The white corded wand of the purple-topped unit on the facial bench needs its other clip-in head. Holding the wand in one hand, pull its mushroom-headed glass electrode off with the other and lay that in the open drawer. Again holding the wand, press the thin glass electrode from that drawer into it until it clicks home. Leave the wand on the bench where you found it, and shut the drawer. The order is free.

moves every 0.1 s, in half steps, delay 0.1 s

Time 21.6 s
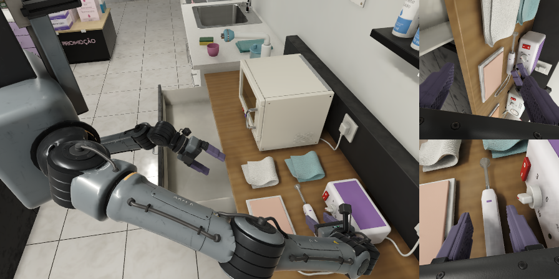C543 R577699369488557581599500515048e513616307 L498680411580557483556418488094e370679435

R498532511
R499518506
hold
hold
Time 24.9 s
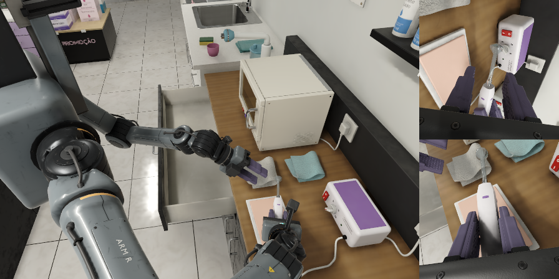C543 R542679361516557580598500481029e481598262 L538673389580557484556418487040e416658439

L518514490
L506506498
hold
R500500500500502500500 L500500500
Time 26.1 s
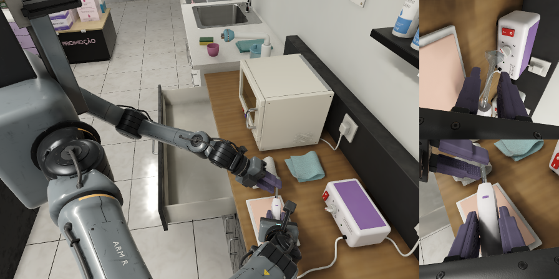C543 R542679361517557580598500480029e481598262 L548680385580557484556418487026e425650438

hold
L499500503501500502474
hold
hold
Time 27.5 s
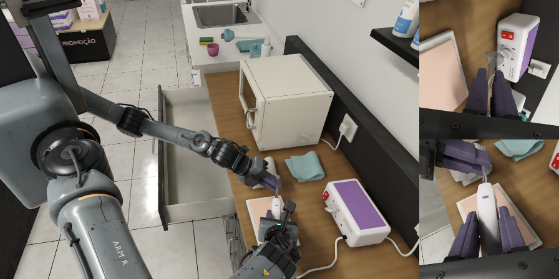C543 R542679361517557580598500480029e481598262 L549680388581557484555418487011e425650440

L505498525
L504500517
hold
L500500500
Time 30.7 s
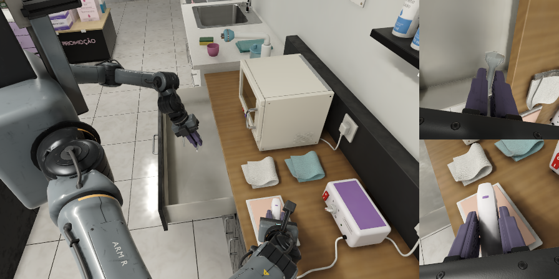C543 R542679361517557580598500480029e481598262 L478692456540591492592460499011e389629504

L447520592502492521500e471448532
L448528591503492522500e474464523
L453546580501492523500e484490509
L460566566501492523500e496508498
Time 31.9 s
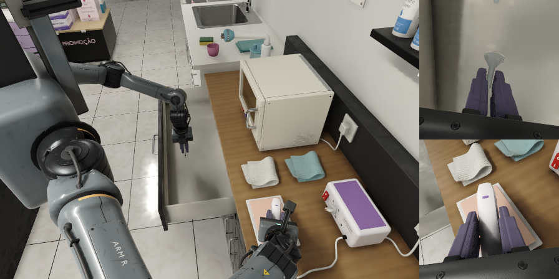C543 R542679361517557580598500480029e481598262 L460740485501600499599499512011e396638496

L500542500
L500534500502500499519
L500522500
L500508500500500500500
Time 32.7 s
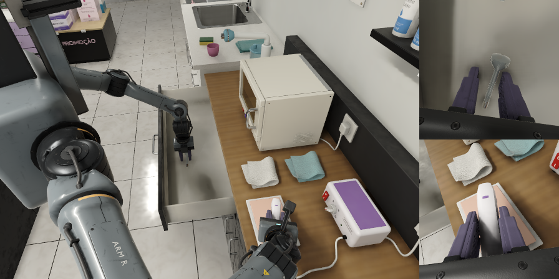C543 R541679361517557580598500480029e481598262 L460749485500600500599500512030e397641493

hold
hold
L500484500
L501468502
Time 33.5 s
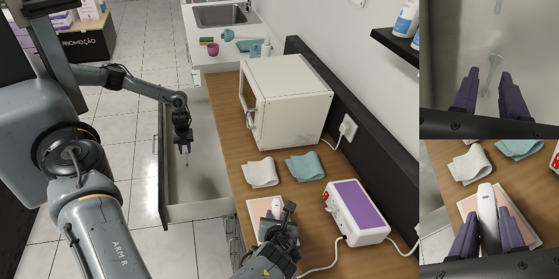C543 R542679361517557580598500480029e481598262 L460739490501600500599499513030e395637497

L483506592
L487508591500500500506
L488506586
L488506574
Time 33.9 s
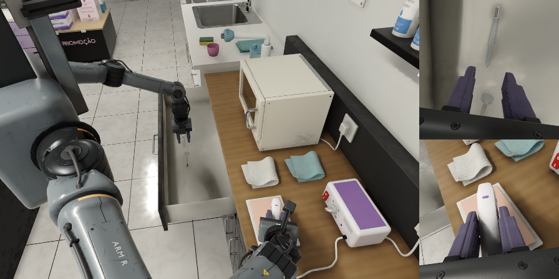C543 R542679361517557580598500480029e481598262 L456740513500600500599500513039e394633499

L491504554
L495502535
L498500518
hold
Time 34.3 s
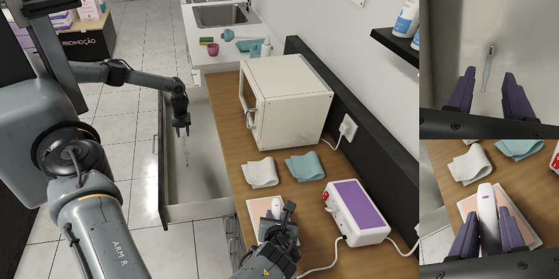C543 R542679361517557580598500480029e481598262 L455741522500600500599500513039e396633499

hold
hold
hold
L500516493500498500491
L498530487500498500486
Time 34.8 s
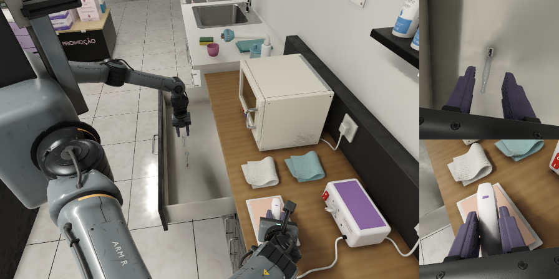C543 R542679361517557580598500480029e481598262 L455741522500600500599500513039e397633498

L500532486500498500500
L499530491500498500500
L499528496
L500522500
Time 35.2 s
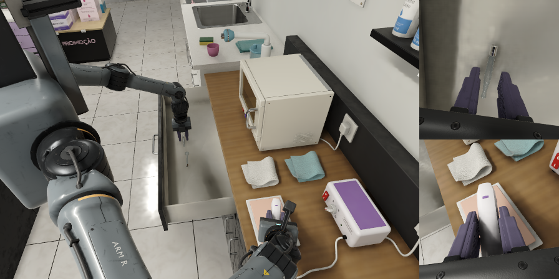C543 R542679361517557580598500480029e481598262 L454748519500600500599500515025e399637494

L500512500
L500504500
hold
L500502500500500500475
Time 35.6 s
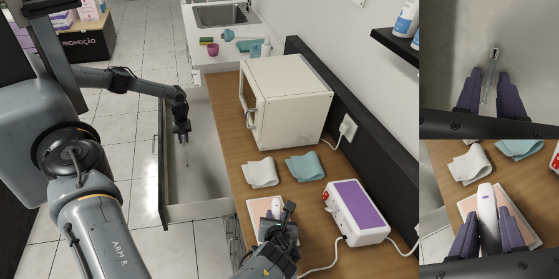C543 R542679361517557580598500480029e481598262 L455750519500600500599500515024e400638493

hold
hold
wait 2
L500502500
hold
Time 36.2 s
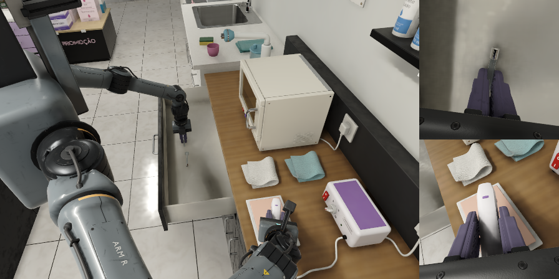C543 R542679361517557580598500480029e481598262 L455750519500600500599500515008e400638493

hold
L500488500
L499472498499496498500
L501450494498488497500
L503432491495480493500
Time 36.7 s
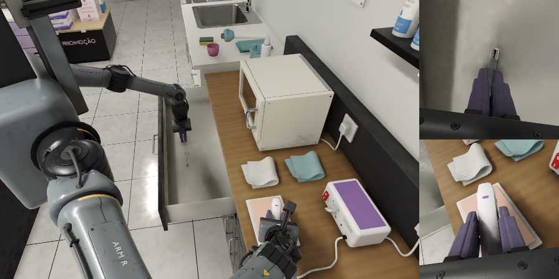C543 R542679361517557580598500480029e481598262 L455746519501600500598499517008e395635498

L505414487494472492500
L504404485493466490500
L506400484495464489500
L506400481493466490500
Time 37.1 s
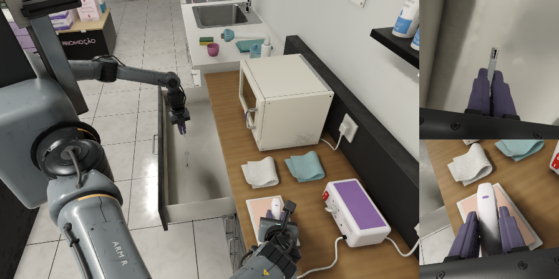C543 R542679361517557580598500480029e481598262 L456726516508600497592493539008e381629507

L509408477493466490500
L514416474492466488500
L518430463490466490500e481482511
L524446454489466491500e491480508
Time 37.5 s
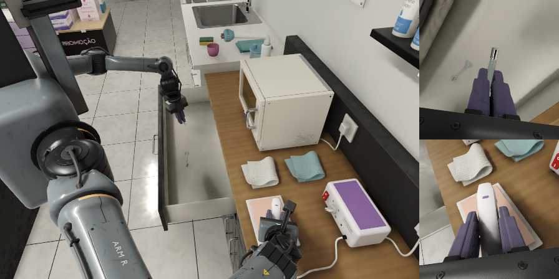C543 R542679361517557580598500480029e481598262 L458706510518598496577488562008e374624510

L532462444489466491500e499484506
L535474437489466491500
L537482434489466491500
L539486430488468489500
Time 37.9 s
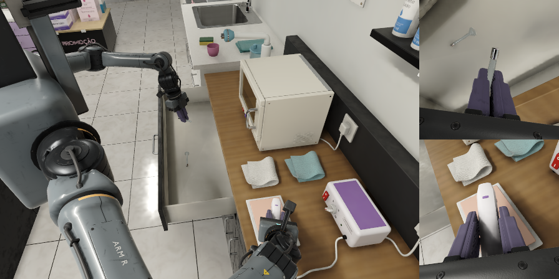C543 R542679361517557580598500480029e481598262 L465698497526596494557490581008e375624510

L541488428486468490500
L543486432486466490500
L545486431486468490500
L543486429484468491500
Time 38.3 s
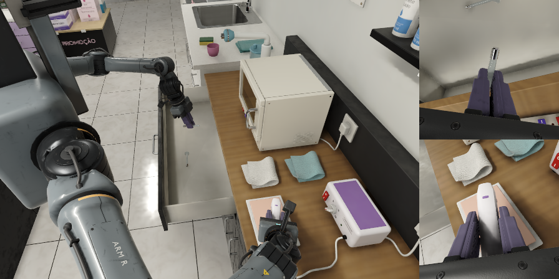C543 R542679361517557580598500480029e481598262 L474695482535593492534495594008e380629507

L542488430484468491500
L545488431484468491500
L546486432483470490500e534518479
L547486431482470491500e536516478
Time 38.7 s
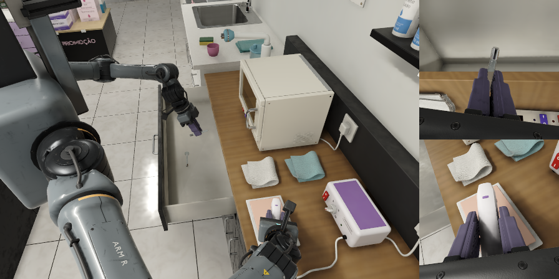C543 R542679361517557580598500480029e481598262 L483692466543590490510506599008e387634502

L547486431482470491500
L547486431482470491500
L547486431480470492500
L548486433480470492500e535534456
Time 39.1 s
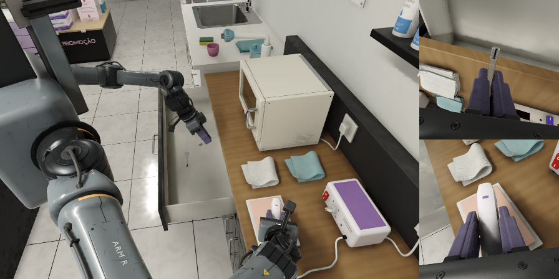C543 R542679361517557580598500480029e481598262 L494689450551585489487521597008e396639495

L551486433479472490500
L550486432477472491500
L551484433477472491500
L551484433477472491500
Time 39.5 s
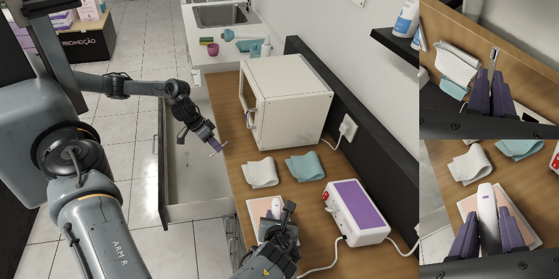C543 R542679361517557580598500480029e481598262 L505686435559580487468538587008e403645485

L553486432477474491500
L553486432475474493500e532514451
L553486432475474493500e532510451
L556484433474476491500e531512450
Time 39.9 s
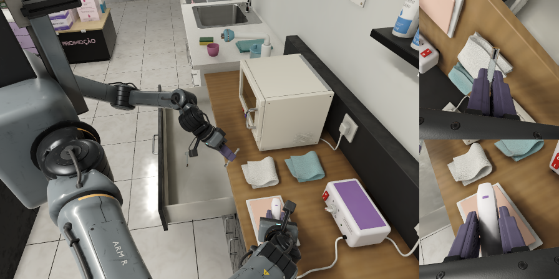C543 R542679361517557580598500480029e481598262 L517683420566574486454555570008e411649473

L556486433474476491500e530510448
L556486433474476491500e530506445
L557486434473476492500e530502445
L559488440473476492500e532498444
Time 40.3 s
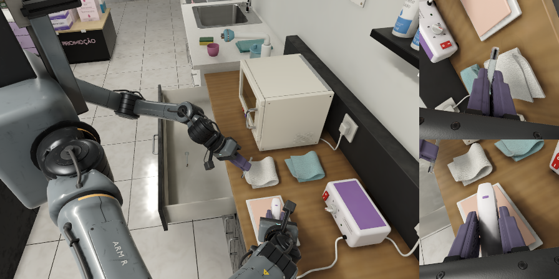C543 R542679361517557580598500480029e481598262 L529680404573567484446569548008e418651460

L563494447473478492500e532492444
L565500453473478492500e532488444
L560502464477482491500
L548504472481486494500
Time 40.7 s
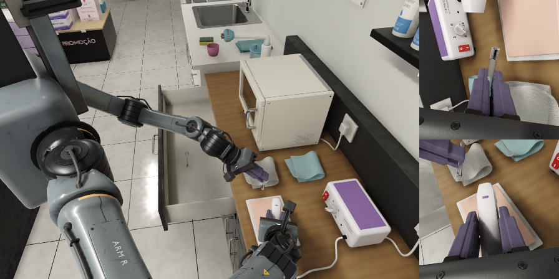C543 R542679361517557580598500480029e481598262 L543679392578560484443579522008e424648448

L526504475488492496500
L509502477
L501500487
hold
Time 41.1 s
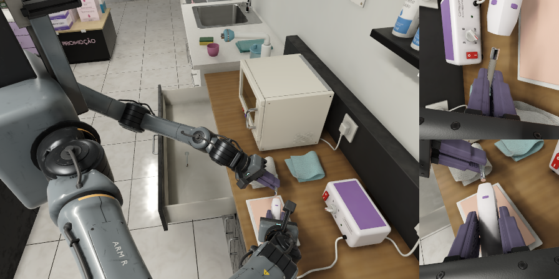C543 R542679361517557580598500480029e481598262 L548679387580557484444582513008e426648443

hold
hold
L501502497
L501502494
L499502491
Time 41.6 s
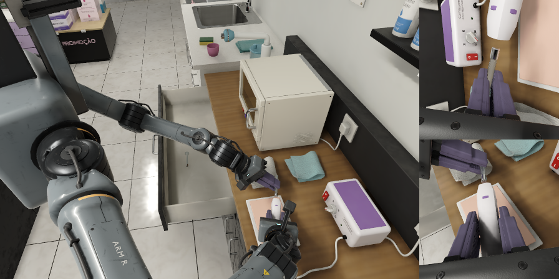C543 R542679361517557580598500480029e481598262 L548680386580557484444582513008e426647442

L499502491500498500500
L499500491
L499500491
L498500489
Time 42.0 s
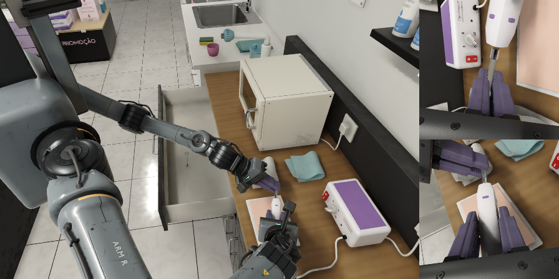C543 R542679361517557580598500480029e481598262 L548680385580557484444582513008e426648441

L498500487
L498500482
L495500479
L494498477
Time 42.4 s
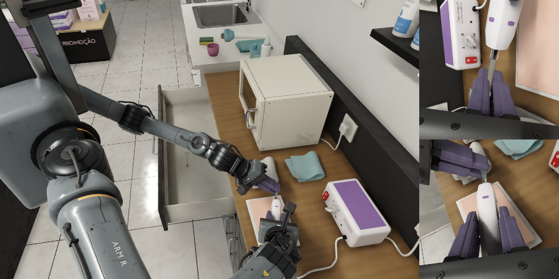C543 R542680360517558580598500479029e480598262 L547680383581557486444582512008e427648439

L495498475
L496496476
hold
L498496487
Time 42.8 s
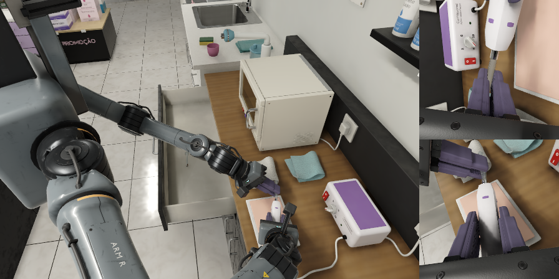C543 R541680359516558580598500479029e480598261 L547680382581558486444582512008e427648439

L499496496
L501496502
L502498506e502496511
L502500506
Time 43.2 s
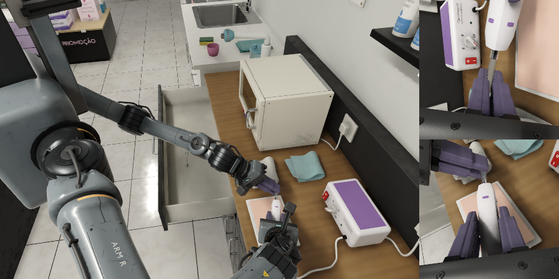C543 R542680360517558580598500479029e480598262 L547680383580557485444582512008e427647440

L501500509
L502500506
hold
hold
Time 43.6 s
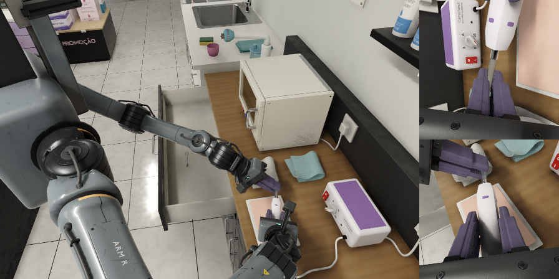C543 R542679361517557580598500480029e481598262 L547680384580557484444582513008e427647441

L501500502500500500527
hold
hold
L497498502
L486490507
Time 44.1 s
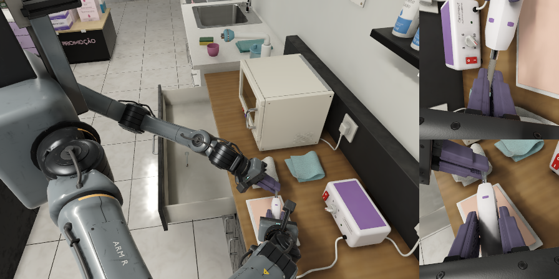C543 R542679361517557580598500480029e481598262 L547680385580557484444582512015e426648441

R502500499 L469480511
R515504504500496500500 L446472520
R531510510500490500500 L425470529501498502500e454532553
R553516517497484499500 L417486542501494502500e443534561
